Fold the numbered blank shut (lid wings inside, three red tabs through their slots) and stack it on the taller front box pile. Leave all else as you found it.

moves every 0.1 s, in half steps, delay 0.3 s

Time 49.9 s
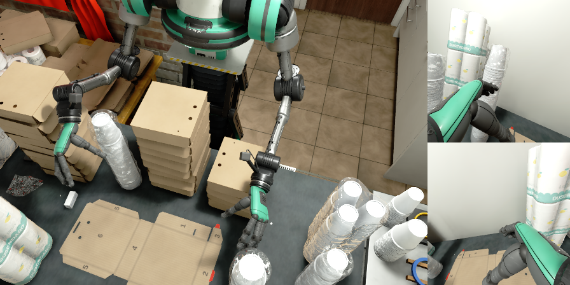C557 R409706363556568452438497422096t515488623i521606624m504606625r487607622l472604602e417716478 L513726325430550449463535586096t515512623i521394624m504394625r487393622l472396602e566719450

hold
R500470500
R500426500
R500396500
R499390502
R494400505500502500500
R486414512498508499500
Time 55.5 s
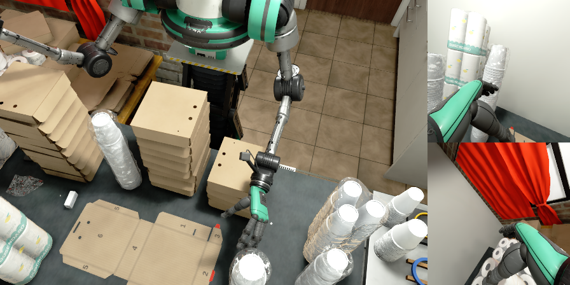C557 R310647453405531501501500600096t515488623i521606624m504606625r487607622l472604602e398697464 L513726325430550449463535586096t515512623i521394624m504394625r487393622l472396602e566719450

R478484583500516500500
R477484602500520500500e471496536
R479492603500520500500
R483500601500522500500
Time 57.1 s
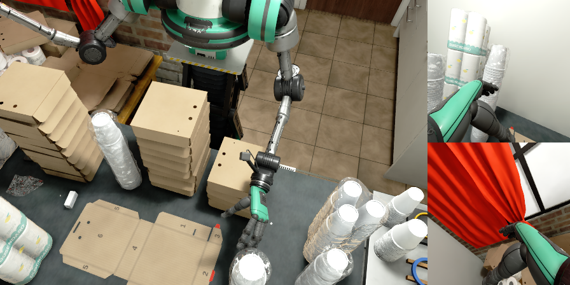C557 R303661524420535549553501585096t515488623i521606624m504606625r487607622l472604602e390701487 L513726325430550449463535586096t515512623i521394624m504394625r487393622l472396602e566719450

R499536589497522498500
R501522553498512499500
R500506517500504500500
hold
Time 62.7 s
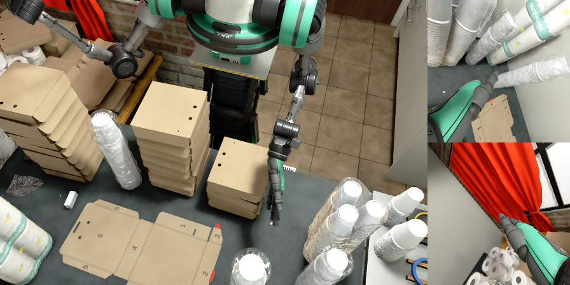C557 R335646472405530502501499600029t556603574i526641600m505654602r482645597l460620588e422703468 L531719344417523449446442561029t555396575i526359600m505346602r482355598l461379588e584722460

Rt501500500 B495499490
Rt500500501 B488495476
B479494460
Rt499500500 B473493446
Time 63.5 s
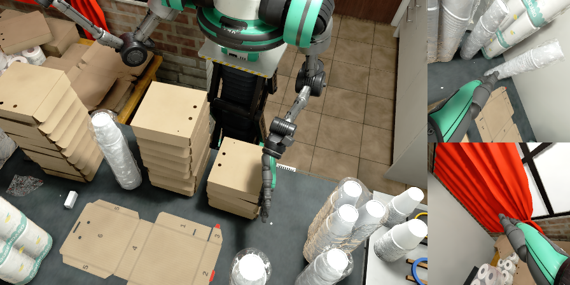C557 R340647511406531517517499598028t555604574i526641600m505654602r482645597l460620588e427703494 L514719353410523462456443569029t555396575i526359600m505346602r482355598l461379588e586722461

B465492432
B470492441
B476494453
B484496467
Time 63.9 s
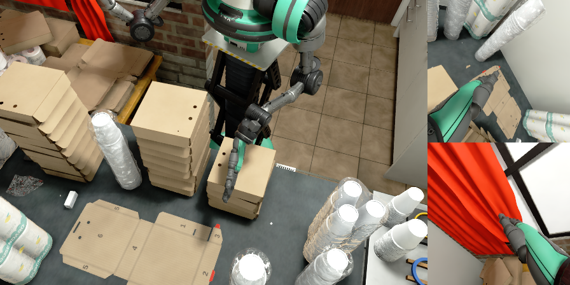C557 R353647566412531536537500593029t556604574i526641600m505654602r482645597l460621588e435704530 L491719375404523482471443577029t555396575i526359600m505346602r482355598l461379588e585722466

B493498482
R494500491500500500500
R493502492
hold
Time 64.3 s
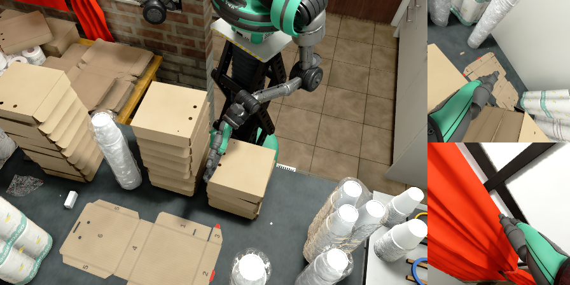C557 R366647592416531544546500589029t556604574i526641600m505654602r482645597l460621588e442704547 L483719388403523491480443580029t555396575i526359600m505346602r482355598l461379588e584722467

hold
hold
hold
hold
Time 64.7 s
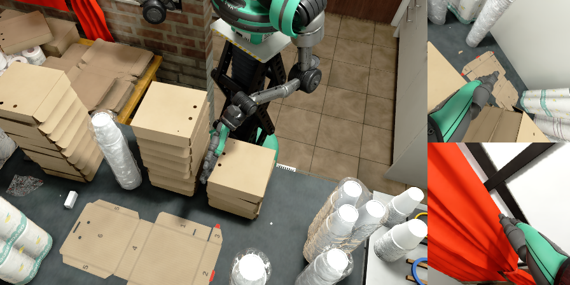C557 R363648589416531544546499589029t556604574i526641600m505654602r482645597l460621588e442704546 L481719386403523492480443579029t555396575i526359600m505346602r482355598l461379588e583722466

hold
hold
hold
R495504456500488500500 L504502508500502500500e503498492
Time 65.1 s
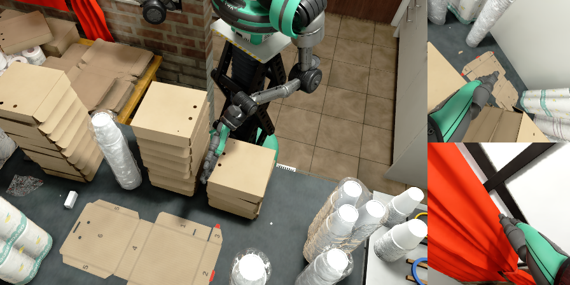C557 R364647590416531544546500589029t556604574i526641600m505654602r482645597l460621588e442704546 L482719387403523492480443580029t555396575i526359600m505346602r482355598l461379588e584722467

R491508414503476500500 L507502518e516496492
R491508394503472500500 L509502522499504502500e522494491
R490508396503470500500 L508502523e522494491
R489508397503470500500 L507502525499504502500
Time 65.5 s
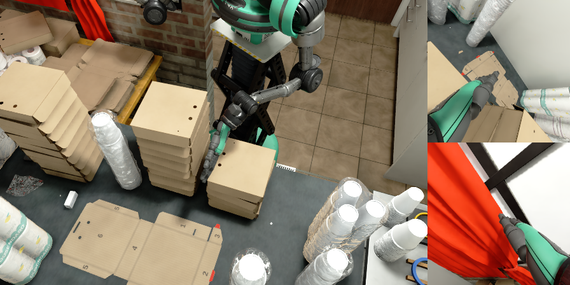C557 R363648581412531537539499592029t556604574i526641600m505654602r482645597l460621588e444705544 L482719388403523492480443580029t555396575i526359600m505346602r482355598l461379588e586722467

R489510397503470500500 L508502526500504500500
R487510399503470500500 L508502523500504500500
R487510399502470501500 L508502523
R489510397502470501500e508502479 L508502523499504502500
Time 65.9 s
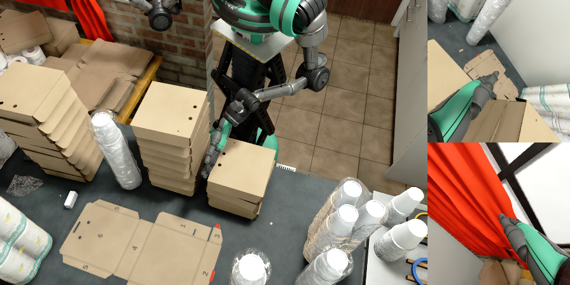C557 R360650558407530519519497598029t556604574i526641600m505654602r482645597l460621588e447707538 L483720393403523495483443580029t555396575i526359600m505346602r482355598l461379588e591720467

R489510397503470500500 L508502523
R487508399503470500500 L508502523499504502500
R486506398503470500500e496494485 L507502525
R486508398503470500500e487490501 L508502523500504500500
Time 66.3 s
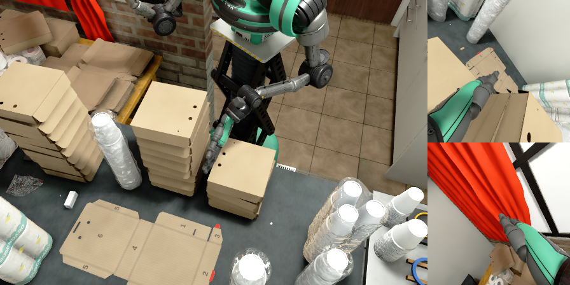C557 R357652535405530499498495600029t556604574i526641600m505654602r482645597l460621587e450708533 L484720398403522497485443581029t555396575i526359600m505346602r482355598l461379588e594719470

R487510399503470500500e488490499 L508502523500504500500
R490510403503470500500e495492486 L508502523499504502500
R496510408500470500500e500494480 L508502523500504503500
R506512418500468497500e506500485 L508502523
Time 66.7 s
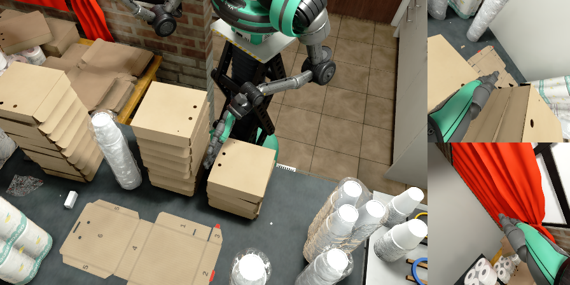C557 R354654512407531480476493597029t556604574i526641600m505654602r482645597l460621587e449707531 L485720402402522500487444582029t555396575i526359600m505346602r482355598l461379588e597718473

R518514429499466494500e503502500 L508502523500504500500
R530518445498466493500e503506517 L508504523
R541522458496464489500l500501499e506512522 L508504523499504502500
R549524467494464488500e517516517 L507504525499504502500
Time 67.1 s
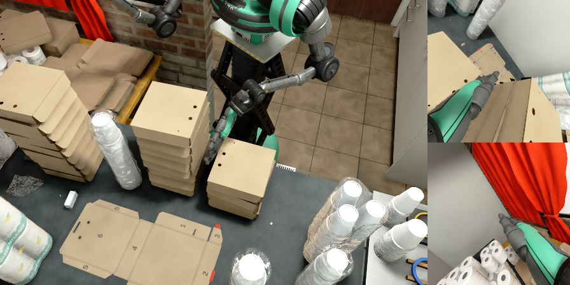C557 R355656492415532459455493589029t556604574i526641600m505654602r482645598l460622587e450707529 L486721407402521502490443582029t555396575i526359600m505346602r482355598l461379588e600717476

R556524471495464486500e522518514 L508504523
R556524471495464486500l500501499 L509504522500504500500
R556524471495464486500 L507506520499504502500
R554526470494464488500l500501499e513514522 L506506522499504502500
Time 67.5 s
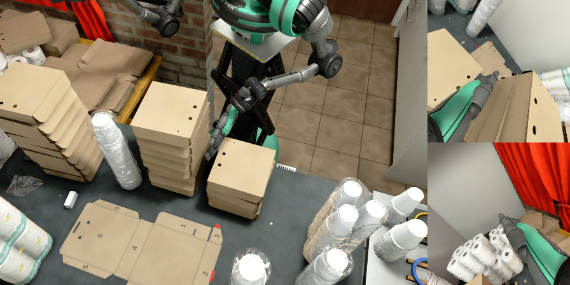C557 R365661483431537438433501575029t556604574i526641600m505654602r482645598l460622586e453711534 L488722412402521504492444582029t555396575i526359600m505346602r482355598l461379588e603715479

R554526470494462488500e507510530 L506506522
R553526472495462486500e505508531 L508506523500504500500
R555524473495464486500e509506522 L508504523
R555526469497464488500 L508506523
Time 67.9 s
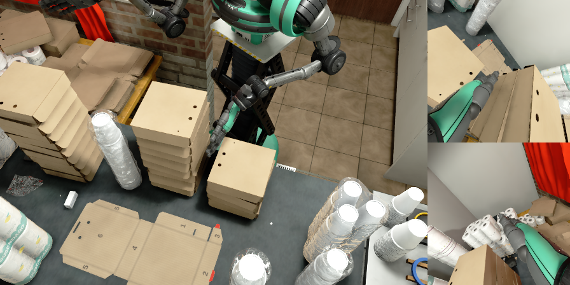C557 R378667476453539421417510554029t556604574i526642600m505654602r482645598l460623585e458714539 L489723416402520507494444583029t555396575i526359600m505346602r482355598l461379588e606713481

R557526467494464488500 L506508522
R554526468494464488500 L507510520499500502500
R553526469495464486500 L507508520
R553528469495464486500i500501499 L506508522
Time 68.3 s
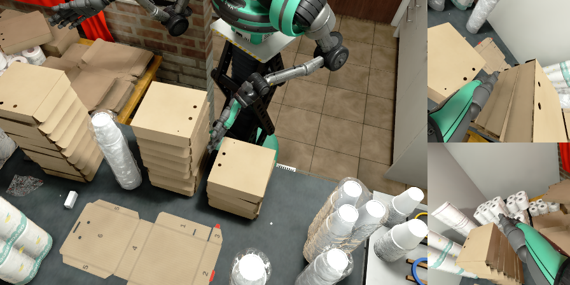C557 R390672469479539410407520530029t556604574i526642600m505654602r482645598l460623585e461717543 L490724421402520508495444583029t555396575i526359600m505346602r482355598l461379588e608711485

R554528468494464488500e500502520 L505508524
R554528468496464489500e488496533 L508510523e506496502
R554528468497464488500i500501498e490496520 L508508523e510494497
R554526468495462486500 L506508522497500500500e507494498
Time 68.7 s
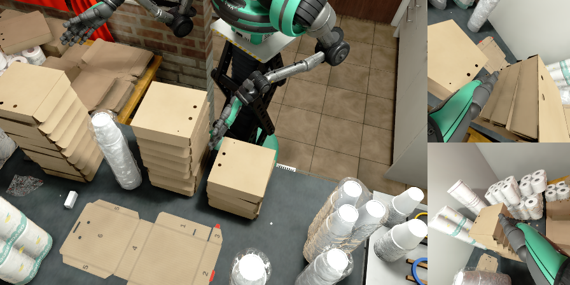C557 R402678461507536407405530504029t556604574i526642599m505654602r482645598l460623585e465718545 L491726425402519508496445583029t555396575i526359600m505346602r482355598l461379588e609709489

R555528466495462486500 L507510520e506496499
R553528465494464488500i500500499 L507512520e506496499
R554528463494464488500 L506512522e506498499
R553526465495464486500i500501499 L506510522e503498500
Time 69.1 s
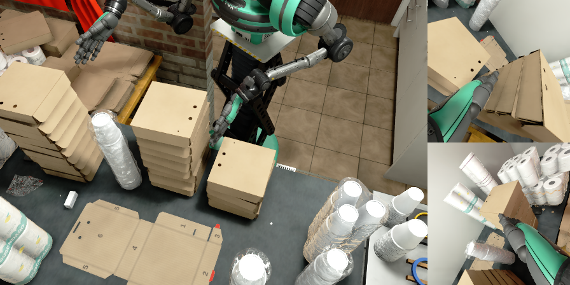C557 R415683454535531412410538478028t556604574i526641601m505654602r482645598l460623585e465718548 L492728429402520508496446584029t555396575i526359600m505346602r482355598l461379588e612706491

R555528466497464488500i501504495 L507512520e504498501
R555532466496464489500e493496485 L506512522
R554538468496466489500e483492500 L506512522499500502500
R547548473498472489500e486494502 L507512520
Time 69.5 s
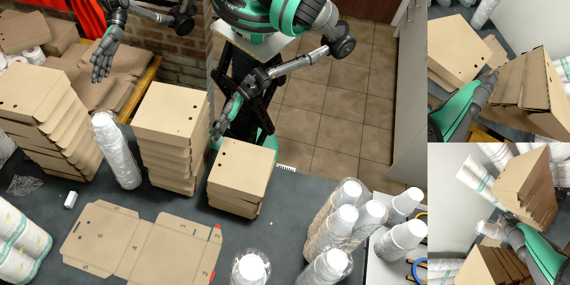C557 R427689447560524423423544454028t556604574i526640601m505654602r482645598l460623585e466719545 L493730433402519508496446584029t555396575i526359600m505346602r482355598l461379588e614704492

R541560481504478488500i500503496 L506512522e502498501
R541576488512486491500 L506510522e504498498
R538588493516494495500 L507510520e503498500
R535596496521498495500 L507512520e500498503
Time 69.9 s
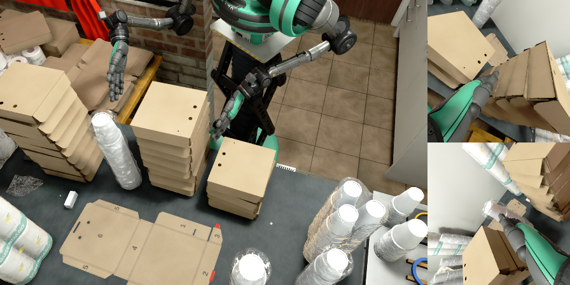C557 R437699441577517438439550438028t556604574i526640601m505654602r482645598l460623585e465718546 L493733437402519507496446584029t555396575i526359600m505346602r482355598l461379588e615701496

R532602501521498495500 L508512523e500498503
R530604503521498495500 L506512522499500502500e499498504
R530598503520500497500 L506512519e499500504
R519560501513500499500 L505506514
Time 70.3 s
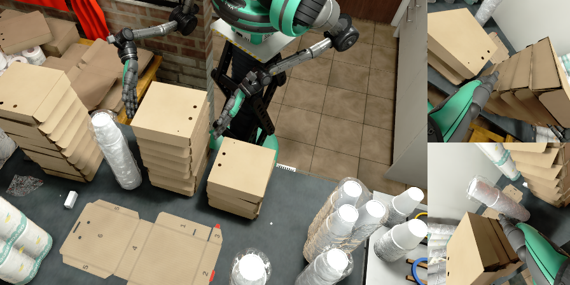C557 R445719440580522444444560444028t556604574i526641601m505654602r482645598l460623585e469720548 L495735441402519507496446584029t555396575i526359600m505346602r482355598l461379588e616699498

R509524502
hold
R502498501
hold
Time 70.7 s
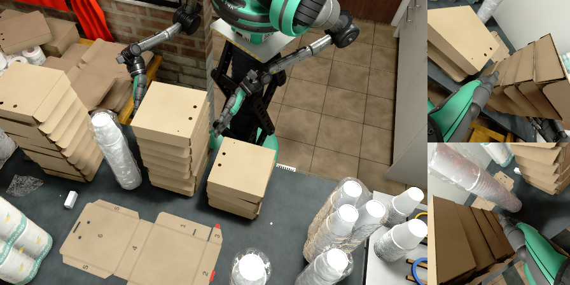C557 R449733440580525446445566449028t556604574i526641601m505654602r482645598l460623585e472721549 L495736444402518507496446584029t555396575i526359600m505346602r482355598l461379588e616697500

hold
hold
R503498502 L503500502
hold
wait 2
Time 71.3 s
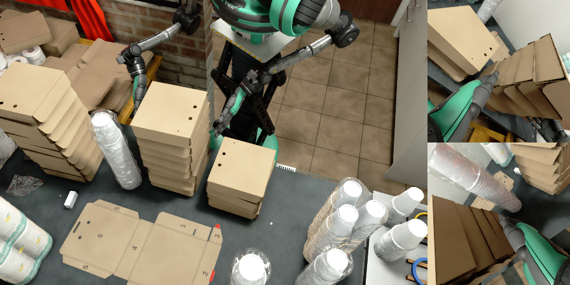C557 R449732440580526446445566449028t556604574i526641601m505654602r482645598l460623585e472721549 L495736444402518507496446584029t555396575i526359600m505346602r482355598l461379588e617697500

R500504503 L503504502
R500514503e491512496 L503516502e484520515
R503528502e488528499 L503530502e476534529
R503544502e488542499 L500546503e474546528
R500552503e488544499 L500552503e475550524
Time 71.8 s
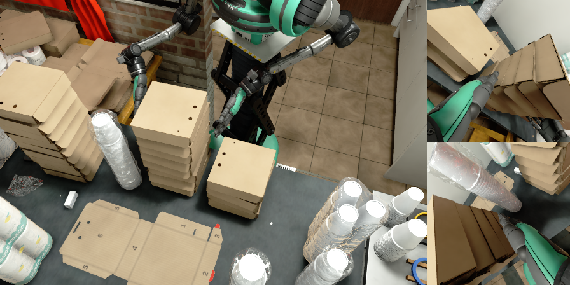C557 R449733440580526446445566449028t556604574i526641601m505654602r482645598l460623585e472721550 L495737444402518508496446584029t555396575i526359600m505346602r482355598l461379588e616698501

R499550502e490544497 L502550501e477548518
R502546501e491544496 L503546500e482548511
R503540500e491542496 L502540501e486546509
R503542502e491542496 L502542501e484544508
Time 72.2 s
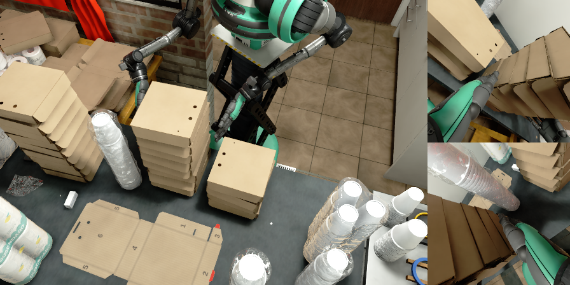C557 R449743440580526446445566449028t556604574i526641601m505654602r482645598l460623585e471730551 L495747444402518508496446584029t555396575i526359600m505346602r482355598l461379588e611706507

R502542501e490542497 L502542501e483542510
R502540501e490542497 L503540502e483542510
R502540501e488542496 L502540501e483542510
R502536501e487542498 L502536501e482540511
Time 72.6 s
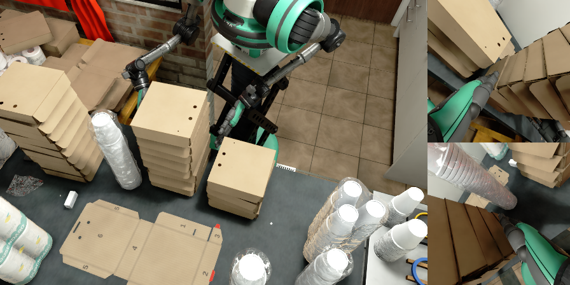C557 R449752440580526446445566449028t556604574i526641601m505654602r482645598l460623585e469740552 L495757444402518508496446584029t555396575i526359600m505346602r482355598l461379588e609714510

R502522501e485538497 L502526501e482534514
Re488520496 Le483520513
hold
hold
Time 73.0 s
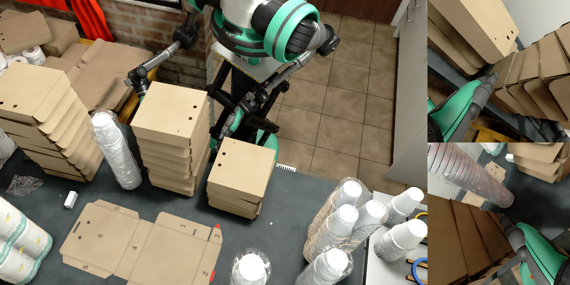C557 R449761440580526446445566449028t556604574i526641600m505654602r482645598l460623585e468749552 L495765444402518508497446584029t555396575i526359600m505346602r482355598l461379588e607720513

hold
hold
R510514493 L490524490497500500500e487532481
R518526486 L478542479493498502500e480552466
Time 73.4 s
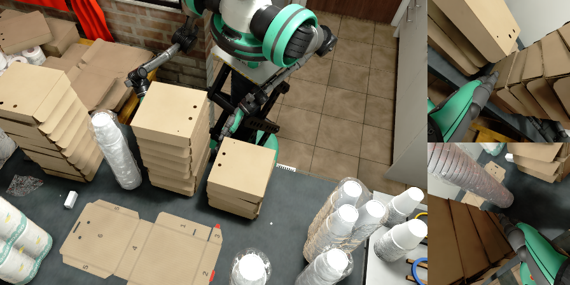C557 R449761440580526446445566449028t556604574i526641600m505654602r482645598l460623585e467749553 L495765444402518508497446584029t555396575i526359600m505346602r482355598l461379588e606720513

R521532481 L474540468493498502500e479558457
R521532481 L479526465e477550463
R520526483498500499500 L483512463
R516522485 L484506464
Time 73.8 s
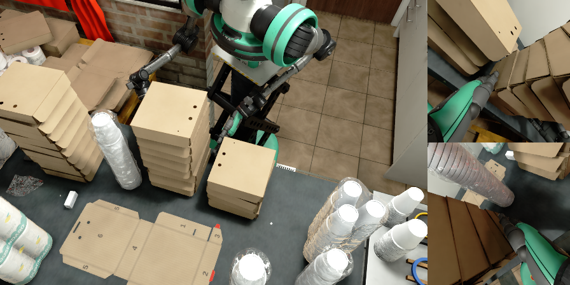C557 R451764438580526446445566449028t556604574i526641600m505654602r482645598l460623585e469750551 L492770441402517507497449586029t555396575i526359600m505346602r482355598l461379588e604728508

R509514487 L484504464
R506510489 L484502461
R506508489 L484502461
R504506491 L484502464
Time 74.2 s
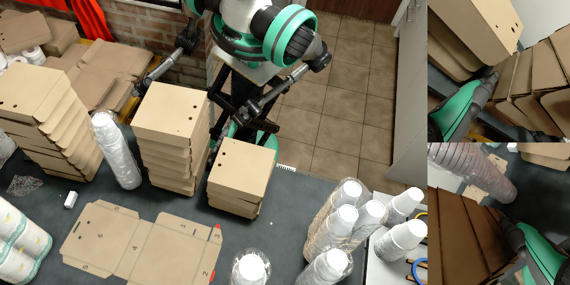C557 R454769434581525446446566449028t556604574i526641600m505654602r482645598l460623585e471751549 L488773433402517506497449586029t555396575i526359600m505346602r482355598l461379588e601735502

R504504495 L492500477
hold
hold
hold
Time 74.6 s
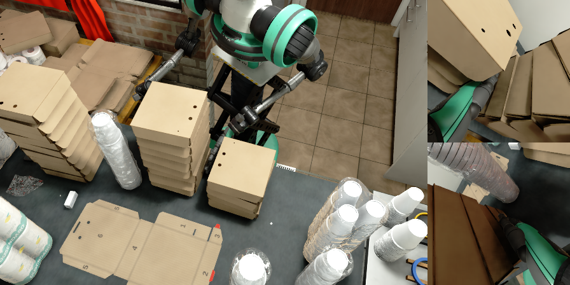C557 R455770431581525446445566449028t556604574i526641600m505654602r482645598l460623585e471751547 L485773424402517506496449586029t555396575i526359600m505346602r482355598l461379588e598740496

hold
hold
R502502501
hold
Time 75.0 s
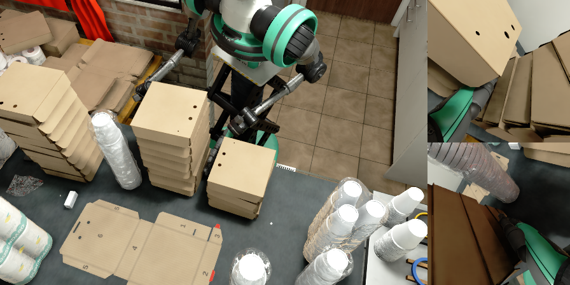C557 R455770431581525446445566449029t556604574i526641600m505654602r482645598l460623585e471751547 L485773424402518506496449586029t555396575i526359600m505346602r482355598l461379588e598740496

R503502502
hold
hold
L499502502
R508498499502502501500 L492500504
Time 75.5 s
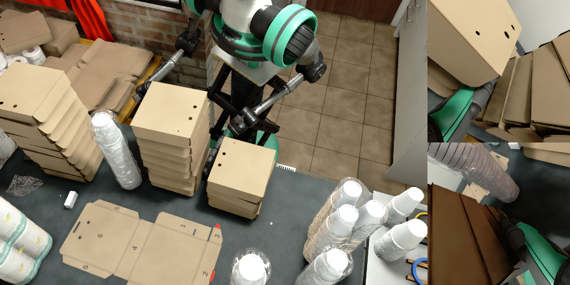C557 R455771431581525446445566449029t556604574i526641600m505654602r482645598l460623585e471751547 L485773424402518506496449586029t555396575i526359600m505346602r482355598l461379588e598740496

R515496496 L485500507
R517498497 L485498507
R514500498 L489498504
R511500498 L492498504
R513500499i500501497 L492500504i501499498
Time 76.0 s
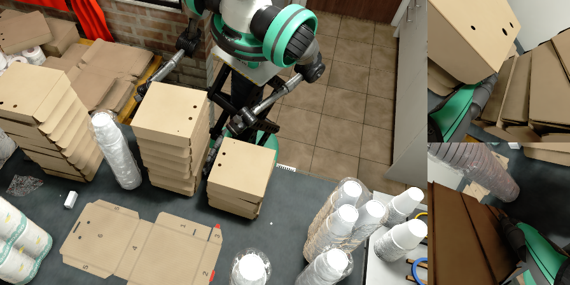C557 R457770431580526446445566450029t556604574i526641600m505654602r482645598l460623585e472751547 L482773425402518506496449586029t555396575i526359600m505346602r482355598l461379588e595740497

R513502499m500499501 L492500504i502499498m500501501
Ri500501498 Li502499498r500499499
Ri500500498 L495500504i502500498r500499499
R511500498i500500498m500498503 L493500502i502500498r500500499
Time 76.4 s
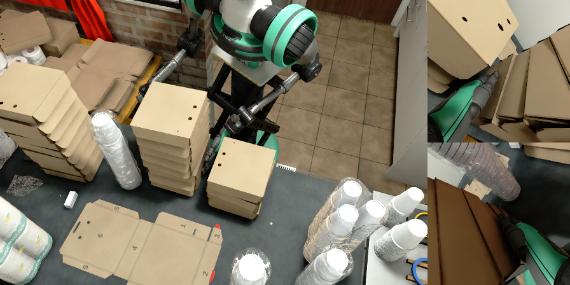C557 R458770431579526445444566450030t556604574i527643597m505655600r482646597l460623585e473751547 L481773425402518505495450586030t555396575i526356597m505345601r482355597l461379588e593741499

Ri500500498 L493498502i501503502m499503503r500500499
Ri500497502m500497504 L495498504i501503501
R510502500i501499498m500498503 L494498505i501500498m499503504r500501502
R511502498i501497500 Li501501498l500498497
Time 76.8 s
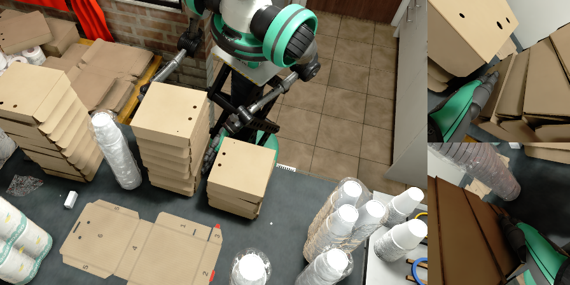C557 R459770430579527445443566451031t556604574i527644596m505655600r482646596l460623585e473751547 L480773425402519505494450586031t555396575i527356596m505345600r482354596l461379588e592741499

Ri501499498m499498502r500498502 Li501500497m499504505l500499498
Ri500499498m499496504 Li501503501r500501500l500498498
Ri500501498m499495505r500497503 Li501500501r500502502l499498497
Ri500501499m499495505 Li500500503m499505506
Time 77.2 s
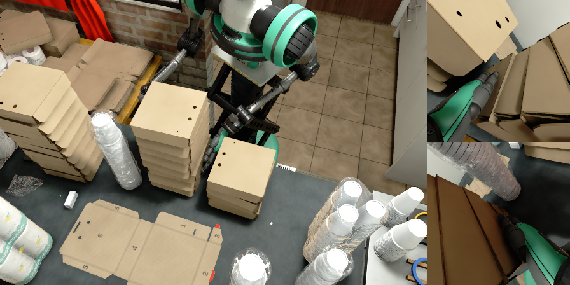C557 R459771430579527445443566451031t556604574i527644594m505656599r482647596l460623585e473751547 L480773425402519504494450586031t555396574i527355593m504344599r482353596l461379587e592741500

R510500500i500500503m499496503r500497503 Li499500503m500506507r500501500
R512496504m500495505 L494494508r500502501
R514494508i499498504m500496503 L493492512i499502503r500501500
R516494512m500495504r501497503 L495492521i499501502r500500499
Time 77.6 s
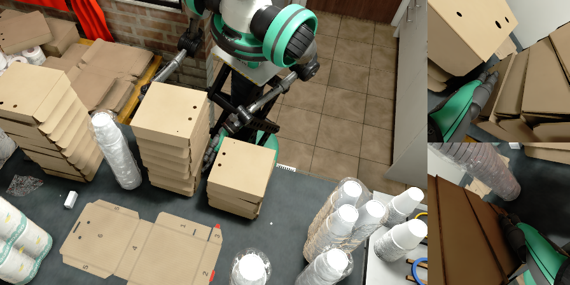C557 R459771430579528445442565451031t556604574i527645592m504654601r482645597l460623585e473751547 L480773425402519504494450586031t555396574i528355594m504345600r482355597l460379587e592741500

R517494517i500501500m501496502r501497504 L498494526t501500500i499502503m500506506r501501500
R519496521i500500501m501496503 L499494529i499503504r501500499
R519496521i500499502m502498500r502496504 L497492530i499502503m501506506r501500498
R517496525t499501500m502497501r502496505 L496494532t501500500m501506507r501499497
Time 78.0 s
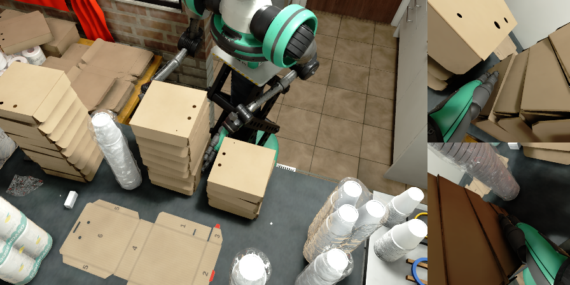C557 R459770432578528444442566452031t556604574i527644595m503654601r482645597l460623585e474751550 L480772427402520504494450586031t555396574i527355594m504345601r482355598l460379588e592739503

R515498526m502496502 L495496534i500504504r501499497
R511498528m501496503 L493498537t499500500i500505505m501507507r501498495
R509498529m501496505r502495506 L489496539m502507507
R502498501500500500500t501499500i501497503m501496505 L502500501500500500500i500503502r500497494
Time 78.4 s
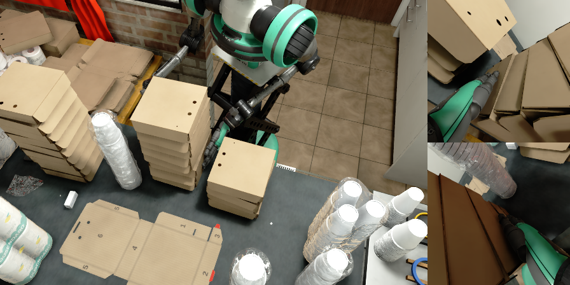C557 R461770437578528444442566452032t556604574i527646594m504655598r482647595l460623585e475751555 L481772432402519504494450586031t557396574i527355595m503346601r482355597l460379587e592736507

Ri501497504m501496506 Lr500501501
Rt501500500i501497503m501497505r502496504 Li500502502m502506506r500502504
R502498501498498499500i501496504m501496505 L498500506500502500500m502506506r500504506
Rm501496505 L498500503r500502503
